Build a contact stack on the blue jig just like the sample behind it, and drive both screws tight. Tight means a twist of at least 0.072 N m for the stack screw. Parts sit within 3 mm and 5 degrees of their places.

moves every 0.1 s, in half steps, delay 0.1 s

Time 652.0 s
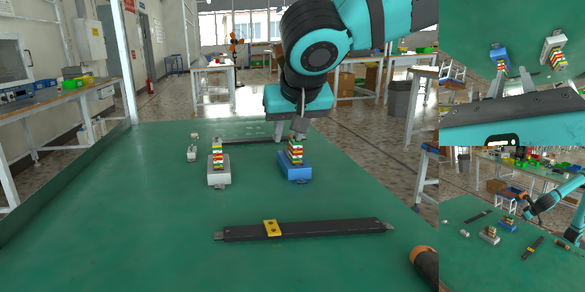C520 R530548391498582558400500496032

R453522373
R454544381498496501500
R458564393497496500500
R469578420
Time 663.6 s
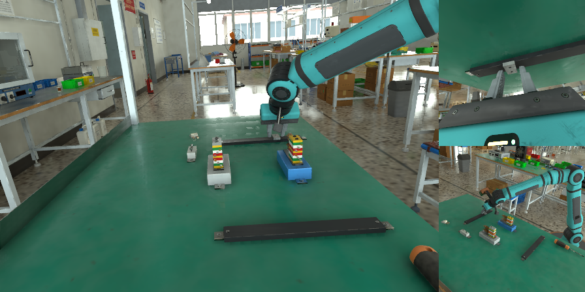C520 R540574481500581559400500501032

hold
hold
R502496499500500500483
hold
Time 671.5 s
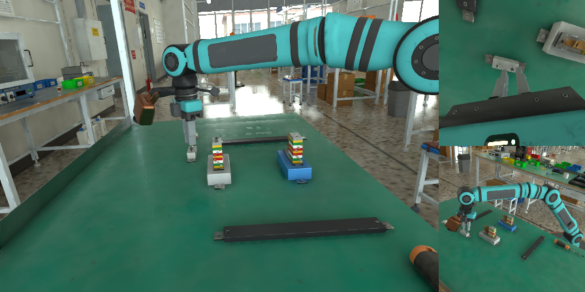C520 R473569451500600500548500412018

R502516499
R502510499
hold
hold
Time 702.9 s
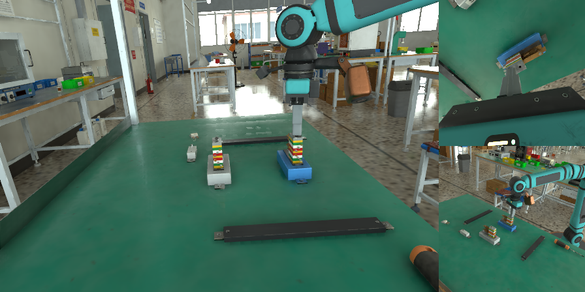C520 R541553414499600500529500596000

R503500498
R503494498499492498500
R503494498499454498500
R502494499500410500500
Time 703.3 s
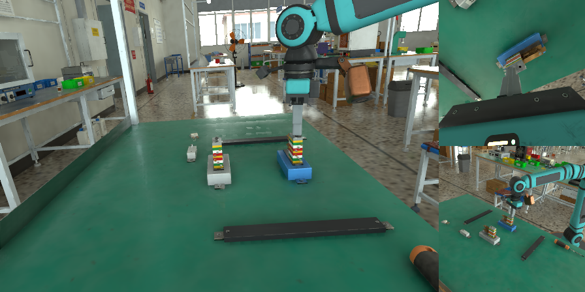C520 R541553414500600500526500596000

R502494499500376500500
R502496499501362502500
R502496496502358499500
R502498496501358502500
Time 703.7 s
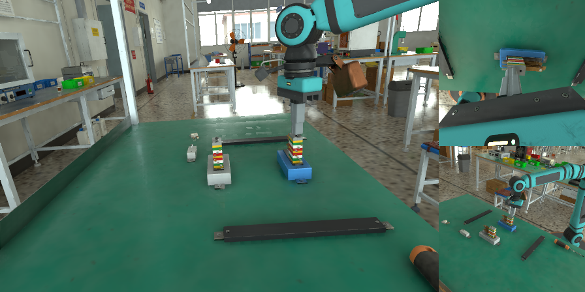C520 R541552414500600500450500586000

R500496497501358502500
R502498499501358502500
R502496499503358500500
R503498498502358499500
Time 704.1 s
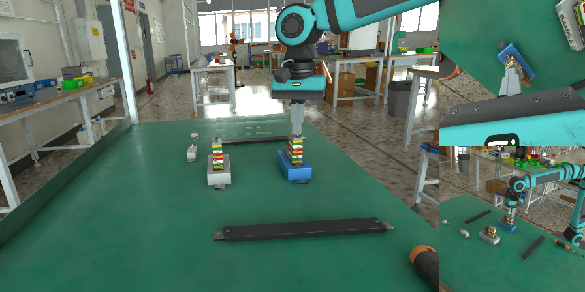C520 R541552414500600500405500531000

R503496498500358500500
R502498499500358500500
R502496499501358502500
R500496497501358502500
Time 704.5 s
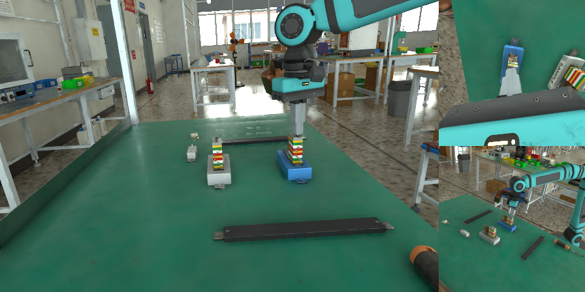C520 R541552414500600500419500441000

R500496497500358500500
R502498499500358500500
R502498499500358500500
R503498498498358501500
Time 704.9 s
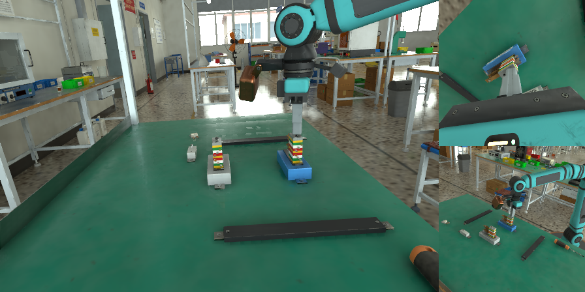C520 R541552414500600500479500402000

R503496498498358501500
R502498499500358500500
R502498499500358500500
R500498497500358500500
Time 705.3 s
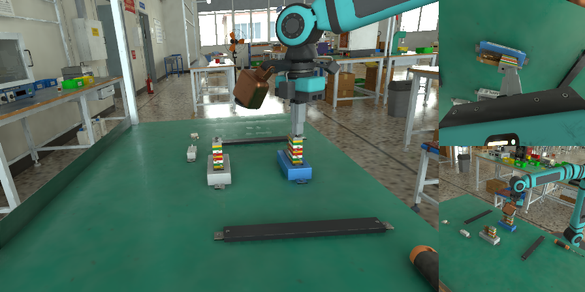C520 R541552414500600500558500419000

R500496497500358500500
R502496499500358500500
R502496499500358500500
R502498499500358500500
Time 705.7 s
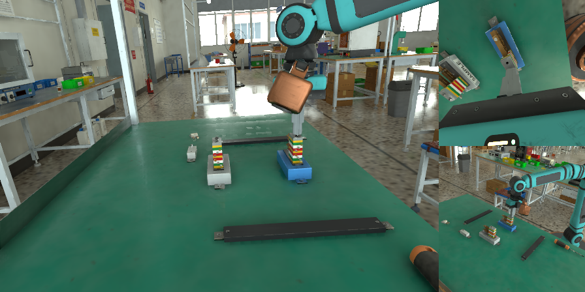C520 R541552414499600500599501488000

R500498497500360500500
R500502497502392499500
R502508499
R502508499502510499500
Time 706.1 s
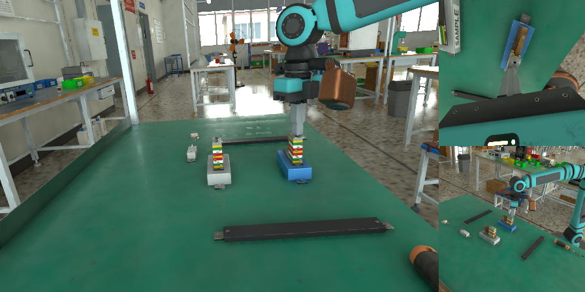C520 R541553414499600500581501559000

R502506499500572500500
R502506499499618498500
R502506499497638500500
R502506499500644500500
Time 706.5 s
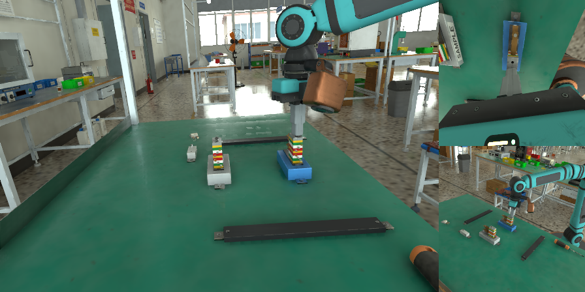C520 R541553414500600500597500524000

R502506499500644500500
R502506499500644500500
R502506499501646502500
R502506499501646502500
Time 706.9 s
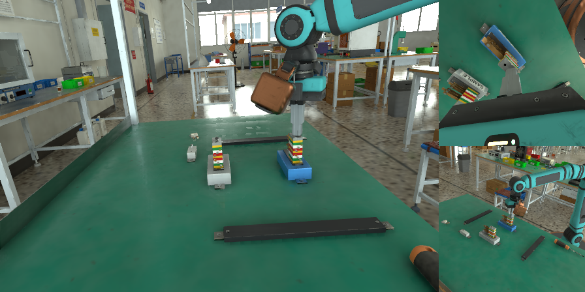C520 R541553414500600500583499444000

R502506499501646502500
R502506499500644500500
R502506499500644500500
R502506499500644500500
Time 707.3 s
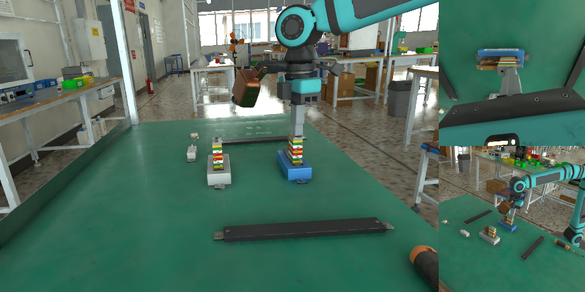C520 R541553414500600499514500401000

R502506499502644499500
R503506500502644499500
R503506500502644499500
R503506500502646499500
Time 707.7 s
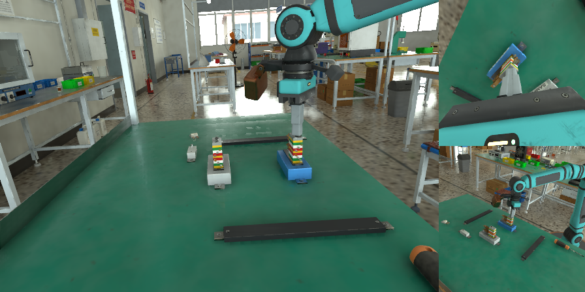C520 R541553414500600499429499430000

R503506500502646499500
R502506499502646499500
R502506499500644500500
R502506499500644500500
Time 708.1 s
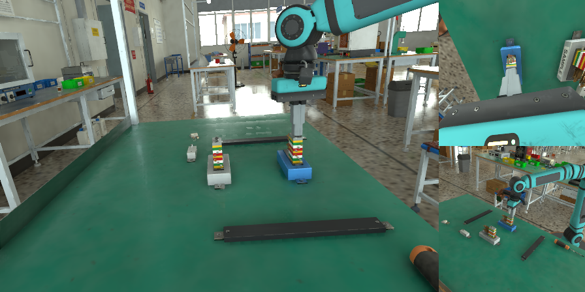C520 R541553414499600500400499506000

R502506499500644500500
R502506499500644497500
R502506499499644498500
R502506499499644498500
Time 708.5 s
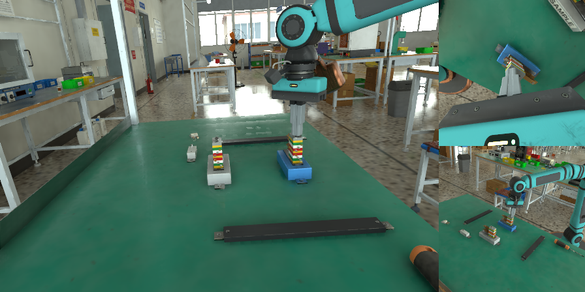C520 R541553414500600500437500578000

R502506499500646500500
R502506499500646500500
R502506499500624500500
R502506499499580498500
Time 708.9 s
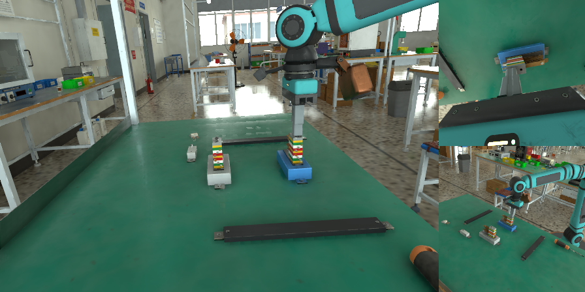C520 R541553414500600501505499600000

hold
hold
hold
hold
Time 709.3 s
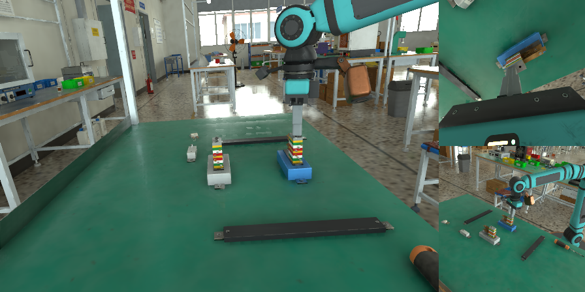C520 R541553414500600500529500596000

R502500499
R502494499501494502500
R502494499501454502500
R503494498501410502500
R503494498500376500500
R503496498500362500500
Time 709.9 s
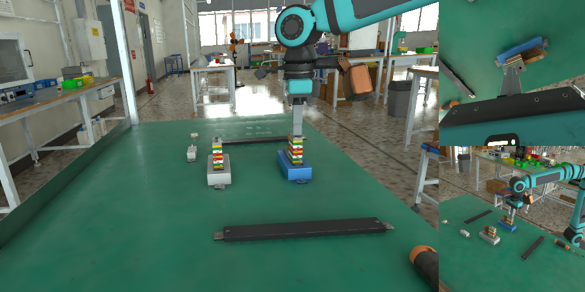C520 R541553414500600500508500600000

R500496497500358500500
R500498497500358500500
R500496497500358500500
R502498499501358502500
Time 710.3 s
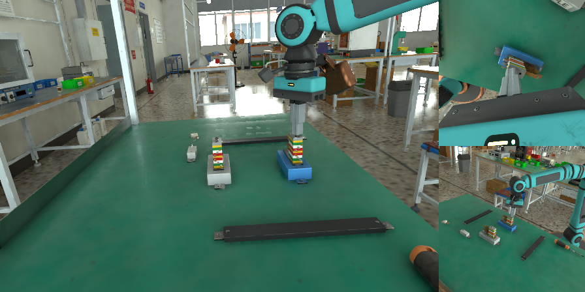C520 R541553414500600500426500567000

R503496498501358502500
R503496498501358502500
R503496498501358502500
R502498499500358500500
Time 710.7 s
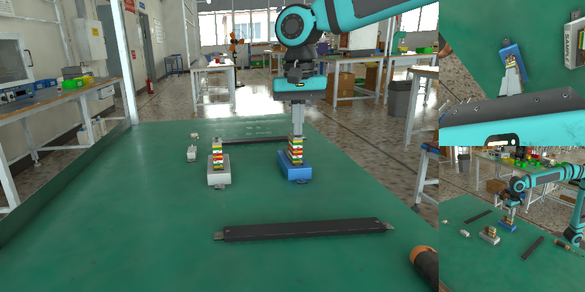C520 R541553414500600500400500500000

R502498499500358500500
R500498497500358500500
R500496497501358502500
R502496499501358502500
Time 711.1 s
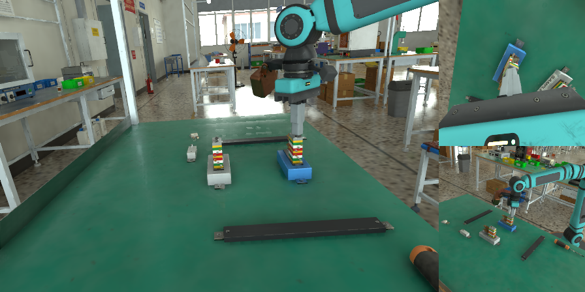C520 R541553414500600500433500426000

R502496499501358502500
R502498499500358500500
R502498499500358500500
R502498499500358500500
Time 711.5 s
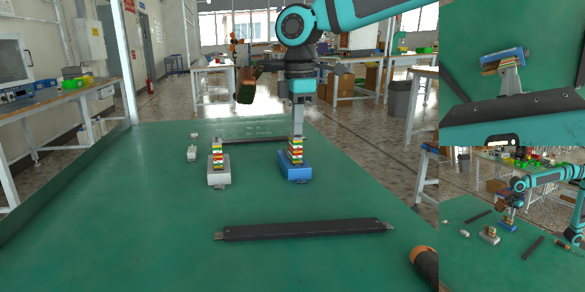C520 R541553414500600501520501402000

R502498499500358500500
R502496499499358498500
R500496497499358498500
R500496497499358498500
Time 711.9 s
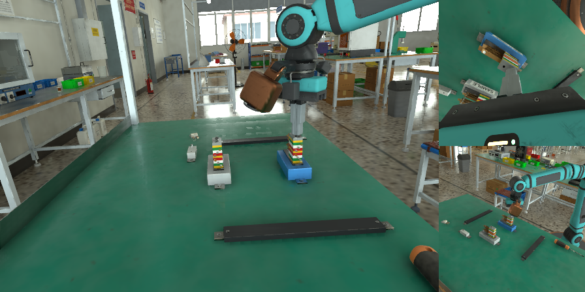C520 R541553414500600501580501440000

R502498496500358500500
R503498498500358500500
R503498498500360500500
R502502499500392500500
